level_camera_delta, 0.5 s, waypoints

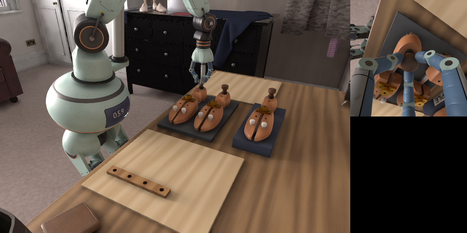R 117 427 1082, -1 100 0, 88 0 -48, 25, tips 0 -19 147, 18 10 146, -18 11 146. Base. Camera 538, 0 49 87, 100 0 0

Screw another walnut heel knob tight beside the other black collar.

R501501500500627499486t500507497i491496497m507496497 B500500500
